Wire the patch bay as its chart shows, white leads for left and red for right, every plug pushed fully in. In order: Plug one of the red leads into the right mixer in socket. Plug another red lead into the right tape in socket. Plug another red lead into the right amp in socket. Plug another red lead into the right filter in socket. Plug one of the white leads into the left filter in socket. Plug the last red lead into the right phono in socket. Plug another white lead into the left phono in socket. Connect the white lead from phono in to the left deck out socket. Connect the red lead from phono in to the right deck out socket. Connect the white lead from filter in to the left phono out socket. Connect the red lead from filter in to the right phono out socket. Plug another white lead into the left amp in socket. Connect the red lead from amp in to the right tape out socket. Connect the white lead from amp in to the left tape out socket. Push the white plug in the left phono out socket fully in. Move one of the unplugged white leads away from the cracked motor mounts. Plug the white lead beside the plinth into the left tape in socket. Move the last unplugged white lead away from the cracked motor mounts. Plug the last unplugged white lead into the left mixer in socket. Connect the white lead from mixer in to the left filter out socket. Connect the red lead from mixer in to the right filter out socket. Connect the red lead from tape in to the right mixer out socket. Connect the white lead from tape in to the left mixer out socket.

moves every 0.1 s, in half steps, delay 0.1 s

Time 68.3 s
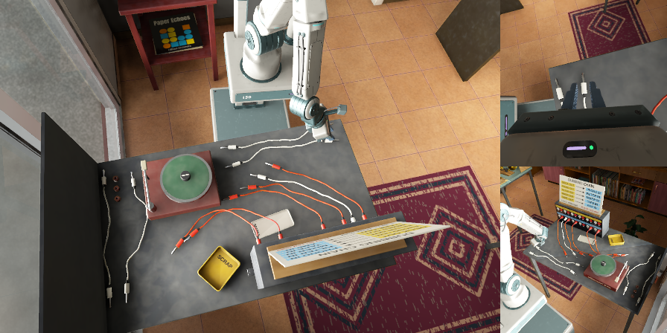C568 R582743378557582503506499400023e538622426

R500500500500500500500
hold
hold
R502516499
R504532499
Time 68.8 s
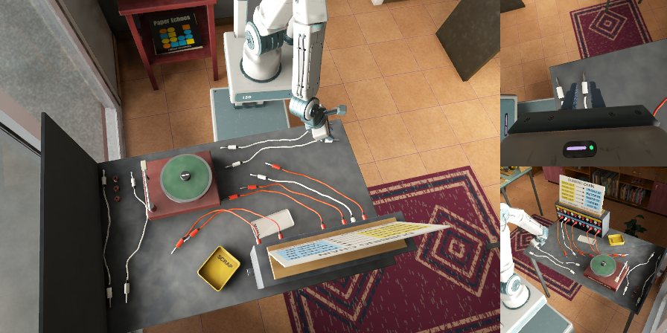C568 R582743378557582504507500400023e538622425

R504544499
R502544499
R502534501
R500522500
R498514501
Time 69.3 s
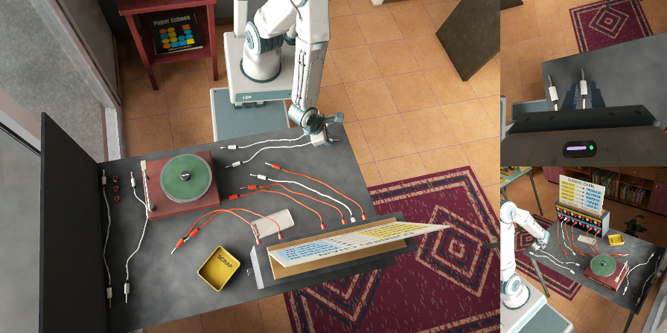C568 R583753378557582504507500400023e541627416

R499508498
R500506500500500500477
hold
hold
hold
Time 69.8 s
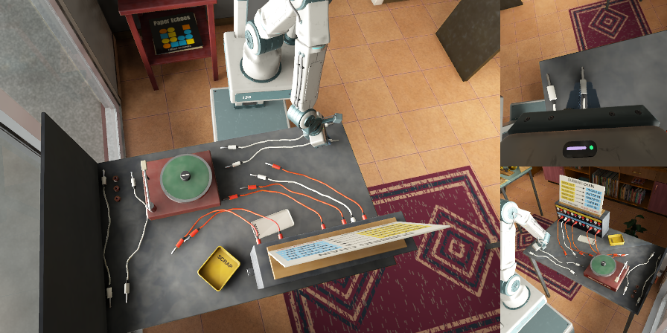C568 R583754378558582503507499400010e541628415

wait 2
R502486499501504502500
R505468494501510502500
R508458479500522500500
R514464463500532500500
R519472451500536500500
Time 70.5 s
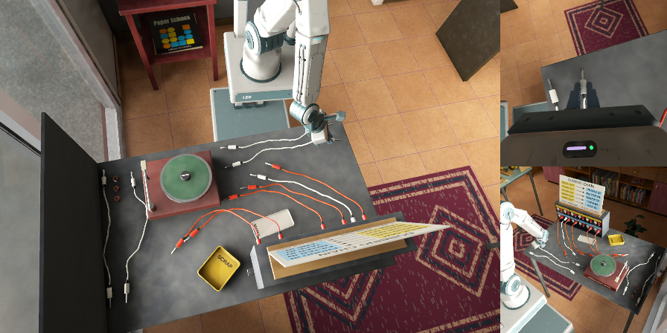C568 R584749376557582499498500400010e540625420

R520476448500536500500
R521480444500536500500
R522484441500536500500
R524486439499536498500
R522488439499536498500
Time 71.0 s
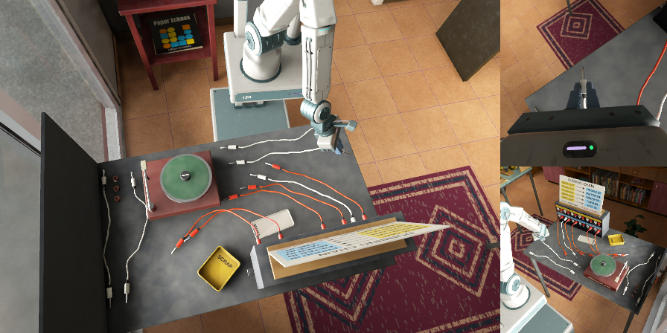C568 R589743362553582480466500406010e541624423

R522490441500536500500
R522490441500538500500
R522490439500538500500
R520490440500536500500
R520490442498536501500e546514499
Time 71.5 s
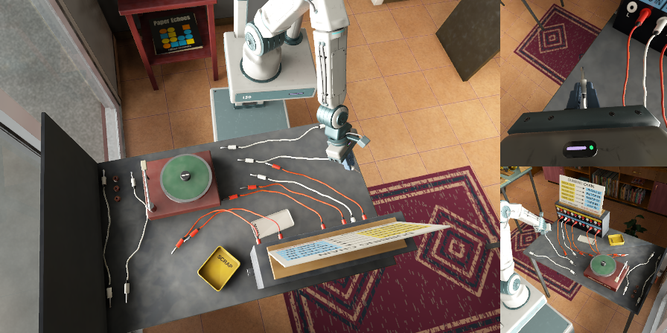C568 R595740345544582464436501423010e547626421

R521492444500536500500
R522492446500536500500
R519492444500538500500
R517492445500538500500
R518494447500538500500
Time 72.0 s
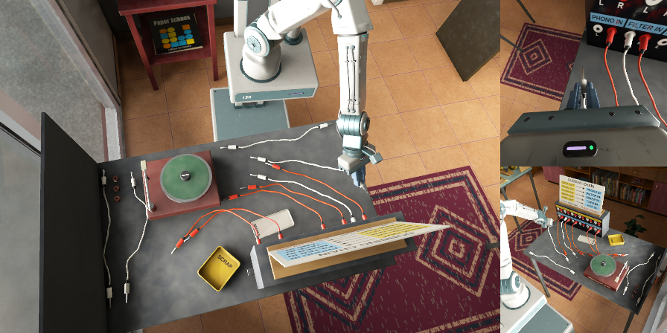C568 R600738330530582451414500448010e563632422

R515498445500536500500
R515500445500532500500
R513506450498522501500
R510510462498512501500
R504508478499506498500
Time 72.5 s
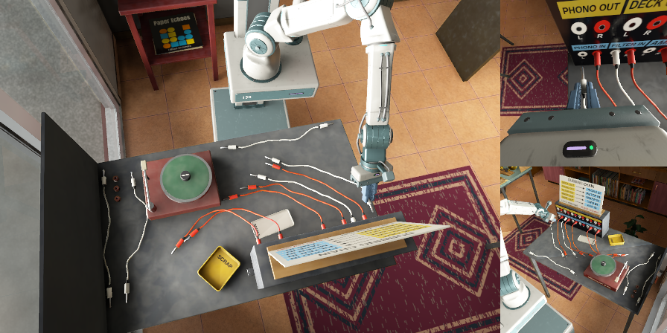C568 R604737316514582445403500475010e585646425

hold
hold
hold
hold
R503498489
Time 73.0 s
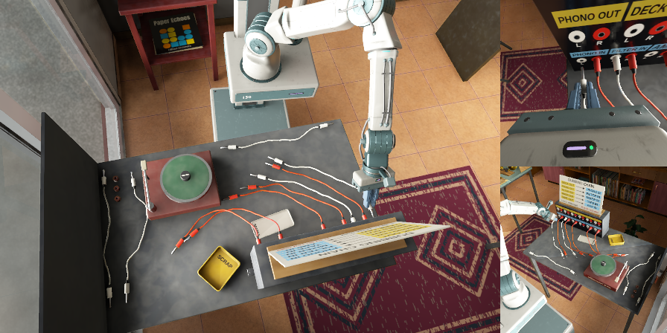C568 R605738313513582444403500477010e587649423

R506496477
R505498474
R504498478500498500500e507518488
R502500487e507512494
Re504504499
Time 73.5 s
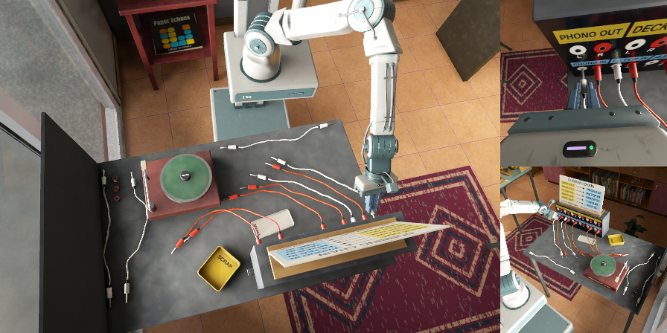C568 R606738309514582444403500477010e588652420

hold
hold
R504500491
R505500482
R507500473
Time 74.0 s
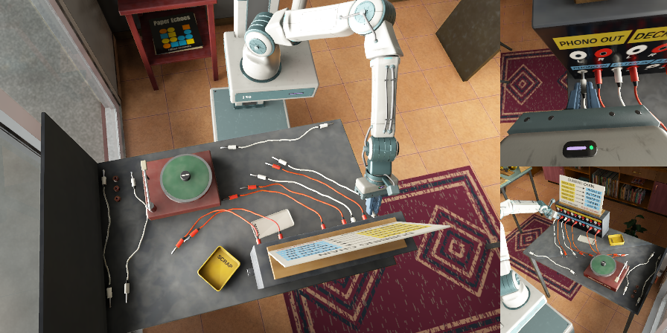C568 R606738307514582444403500477010e589653420

R507500473
R506502471
R508502471
R506502477
hold
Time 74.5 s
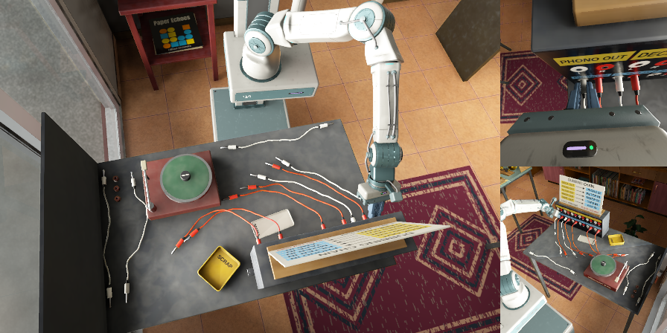C568 R607738303513583445403500477010e589657416

hold
R504500491
R502500499496500499510
R501500502498500499509
hold
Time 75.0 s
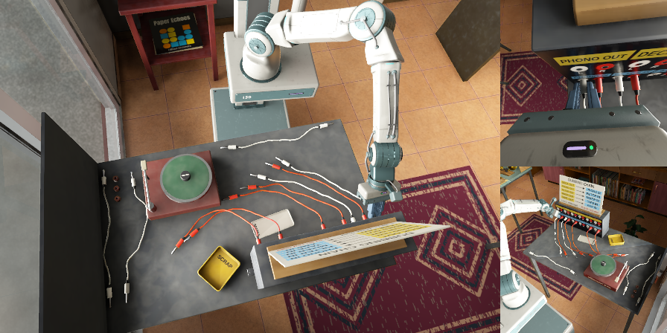C568 R607738303513582444403500477020e589656417

hold
R499496502
R495482512500504500500
R490470524500512500504
R484470530500524500500
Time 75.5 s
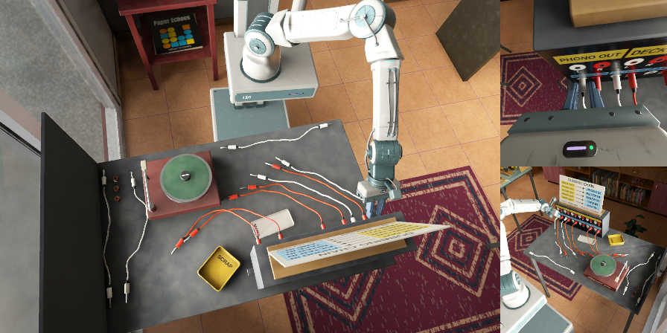C568 R606736305512582444402500479019e589655418

R475480528500534500500
R468492526501538502500
R466498525501538502500
R463502523501538502500
R461506524500538500500e538544531
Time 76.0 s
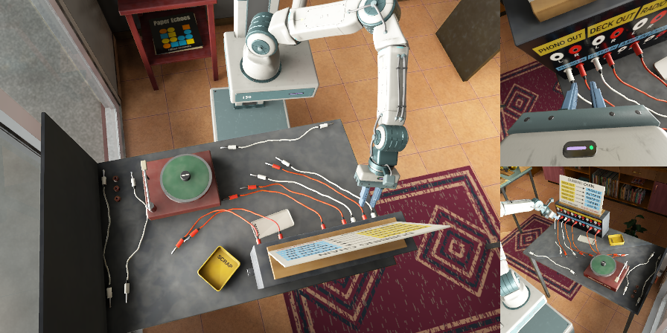C568 R599732313494582443401500510023e597658430

R461508524500538500500e537546527
R463508523501538502500e531542520
R461506524501540502500
R459508524500540500500
R460508526500538500500
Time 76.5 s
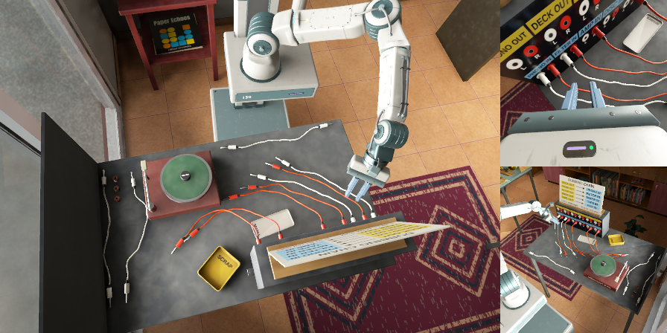C568 R589733319475582449410500545023e605668436

R460506526501538502500
R460506526501538502500
R462506526500538500500
R460506526500538500500
R460506526500538500500e510534493
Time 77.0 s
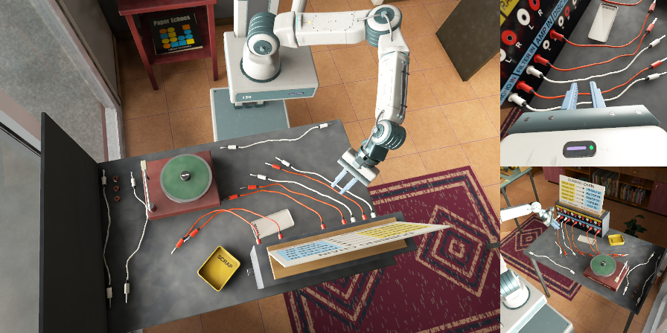C568 R579735326458582460431501573023e609677437

R460506528500538500500
R460506528502538499500
R460504528502538501500
R460506528501538502500
R460506528500538500500
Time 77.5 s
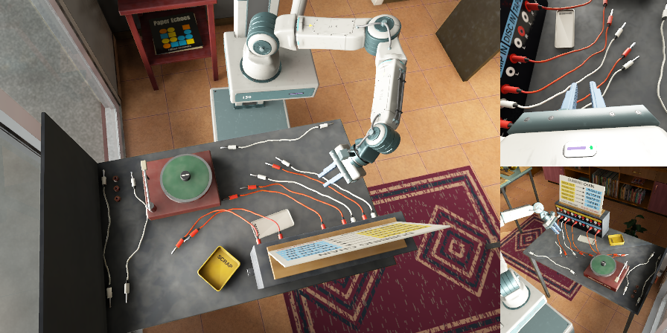C568 R568737334447582478461500592023e611683435

R460504528500538500500
R460504528500538500500
R461504530500540500500e498518478
R461504530502540499500e497520476
R462504528502538499500e495514474
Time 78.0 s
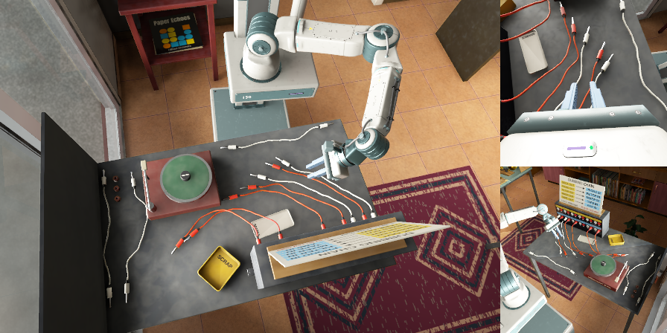C568 R558738342443582497496501600023e611687430

R462504528501538502500
R463504530501538502500
R464506527500538500500
R466506525500538500500
R467508524500538500500
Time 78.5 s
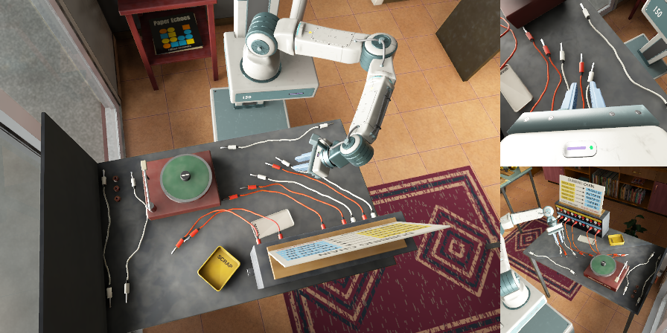C568 R548739349445582517531500595023e609690423

R473510522502536499500
R482514516502528499500
R490518507500520500500
R497512503
hold
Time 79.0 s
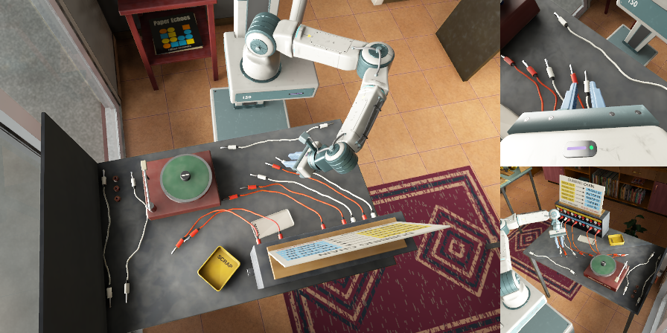C568 R543743353452582531554500584023e606692416

R500500500500500500500
hold
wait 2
R498514507500498500497e506514505
R496530514
R496542514500496500500
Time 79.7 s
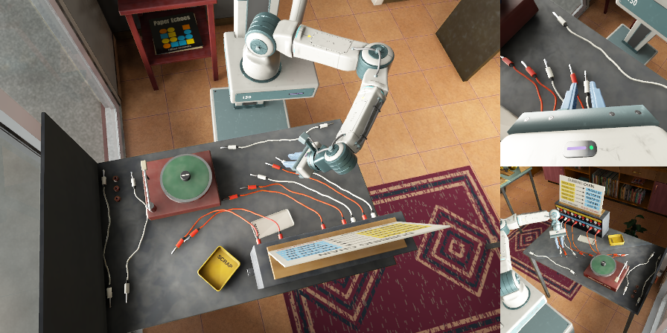C568 R543744354452582531554500584020e607694416

R495544510
R498536507
R499524502
R500516500
R500516500
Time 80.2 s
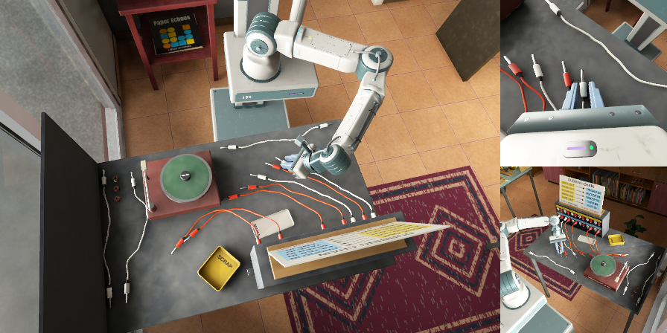C568 R542753356451582530553500585020e608698418

hold
hold
R503508497
R507502494
hold
R505502494499500498480
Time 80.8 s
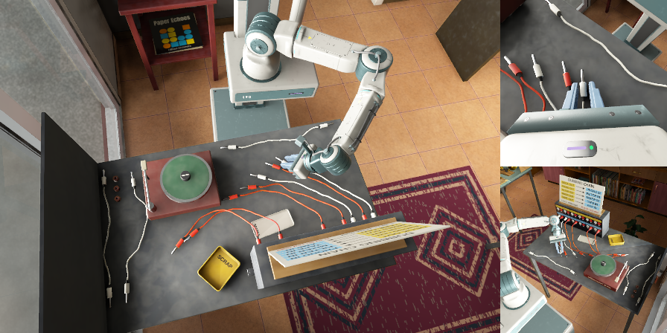C568 R542753356451581531553500585020e608698418

R503504497
hold
hold
hold
hold
R505486496499492498500e502494508
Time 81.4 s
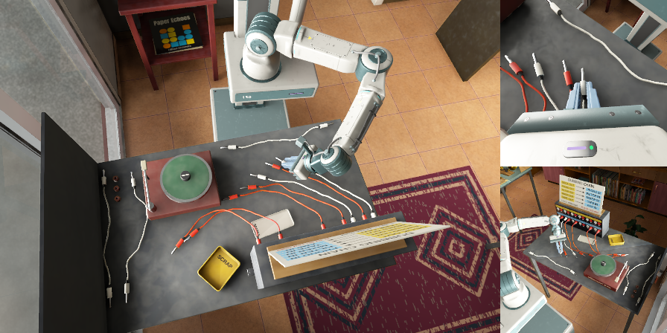C568 R542753355451582531553500585011e608698417

R507470494499484498500e505484515
R508464491500476500500e507478523
R513470486500468500500e511484532
R518476482500462500500
R519480480500462500500
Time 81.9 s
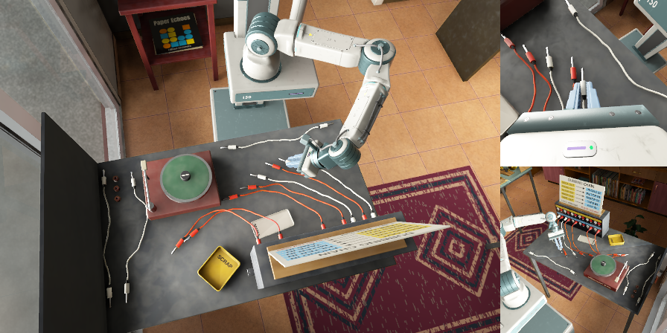C568 R545746353446582520534500594011e610695422

R522482477500462500500
R524484474498462501500
R524484474498462501500
R526484474500462500500
R528484473500462500500
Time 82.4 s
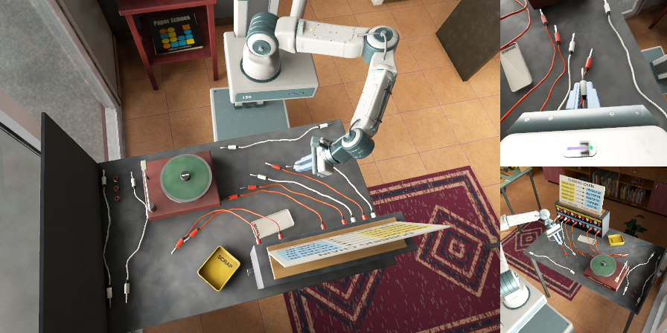C568 R551742347442582500500500600011e612690430

R528484473500462500500e503484524
R526482474500462500500
R528482473499462498500
R528482473499462498500
R528482473500462500500
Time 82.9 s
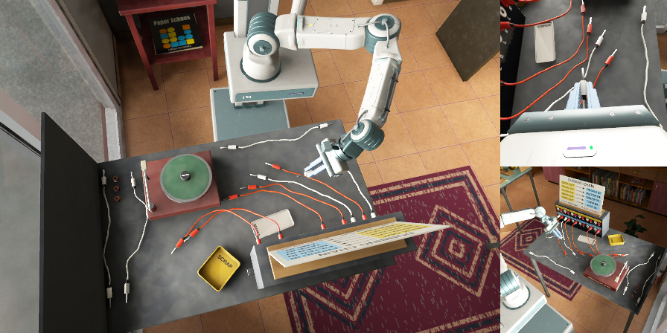C568 R559737339446582480465500594011e612684436

R529482473500462500500
R529480473498462501500
R528480473498462499500e489466514
R528482475499462498500
R530482475500462500500
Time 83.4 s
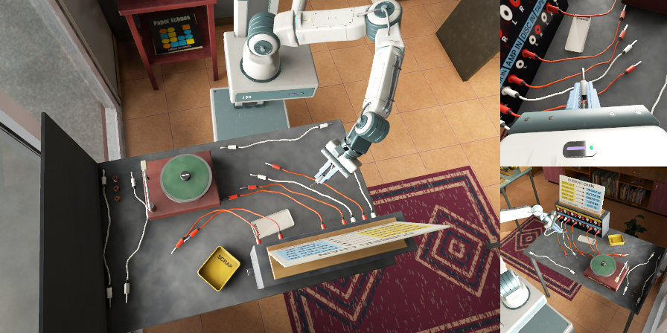C568 R566732332457582462435500576011e609675440

R530480475500462500500
R528480475500462500500
R526480476500462500500
R529482477499462498500
R529480479499462498500
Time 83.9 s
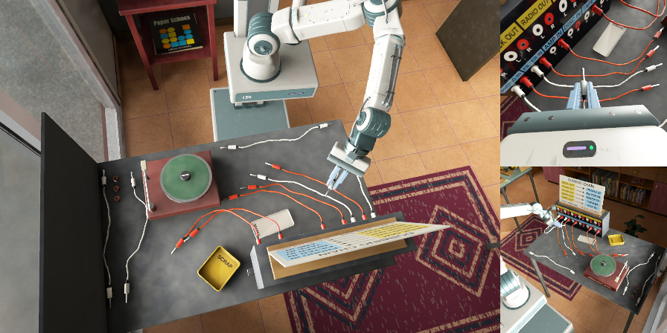C568 R574727325472582450413500548011e603662440

R527480479500462500500
R527482478500462500500e461454487
R527484478499462498500
R525484480499462498500
R525484480500462500500
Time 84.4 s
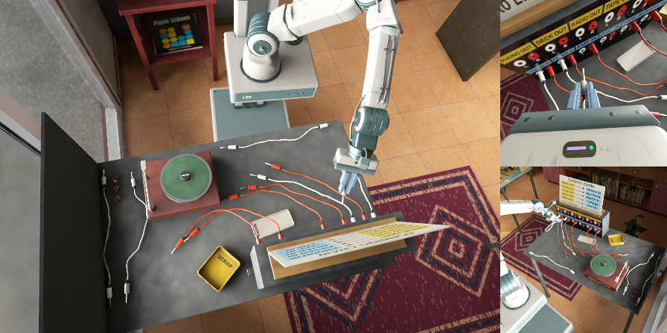C568 R581723319491582443401500515011e593649437

R525486478500462500500
R524490474500462500500
R521494471499466498500
R518500468499474498500
R514506469500484500500
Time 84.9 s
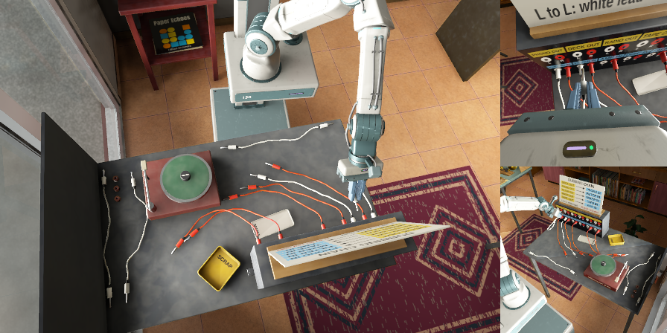C568 R587720313510582443402500482011e579639428

R506506479500492500500
hold
hold
hold
hold
R499500498
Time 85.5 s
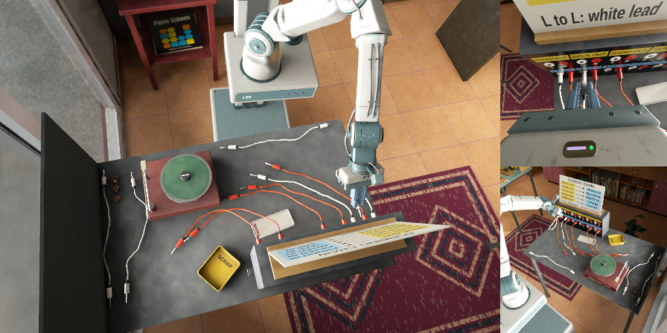C568 R588721309513582444403500477011e576640423

R503500489
R506500477
R507500473e511520482
R506500477e510518485
hold
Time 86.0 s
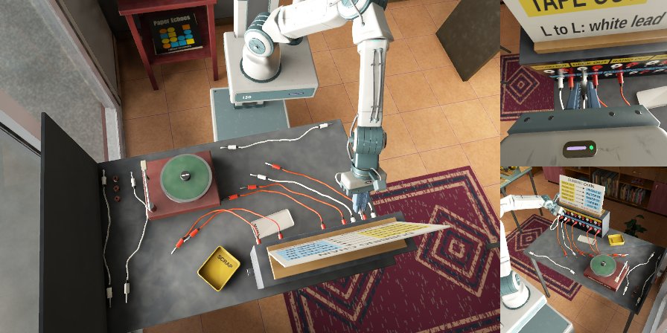C568 R589721305513582444403500477011e578642421

R500502494
hold
hold
R502502491
R505502480
R507502473
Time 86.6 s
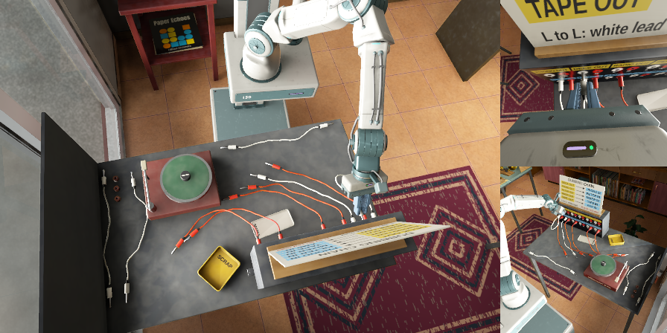C568 R590721303513582444403500477011e578644419

R507502473
R507502473
R507502473
R505502476
hold
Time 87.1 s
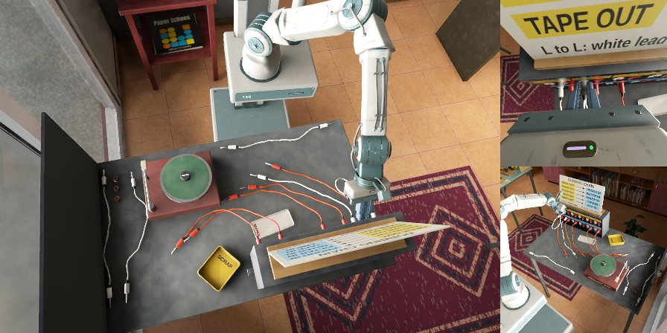C568 R591721299513583445403500477011e579647415

hold
R503500489
R502500499496500499510
R501500502498500499508
hold
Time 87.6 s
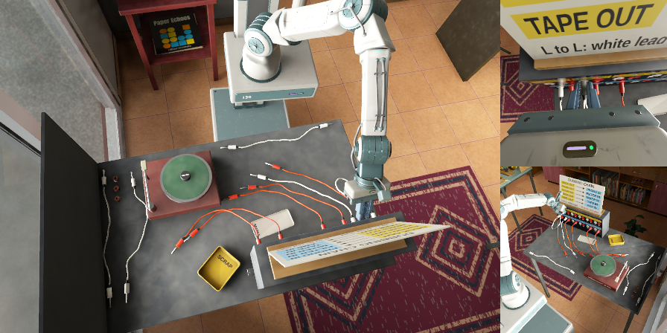C568 R591721299513582445403500477021e579647416

hold
R499496502
R496482514498506501500
R490468524500512500504
R482472532500524500500e525496543
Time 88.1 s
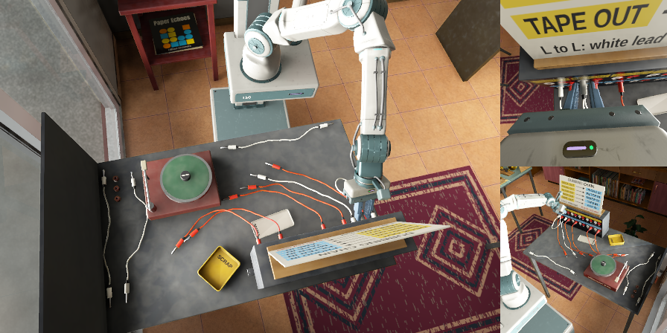C568 R590720300512582444402500479019e579645417

R474484531500534500500e538510543
R471498529500538500500e545520539
R466506527500538500500
R464512525501538502500
R464514525501540502500
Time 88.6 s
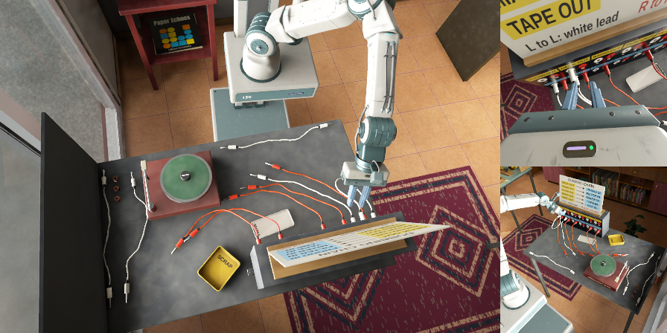C568 R584716308496582443400501507023e588648428

R464516527500540500500
R462516528500538500500
R462518528500538500500
R464518527501540502500
R462518528501540502500e533550505
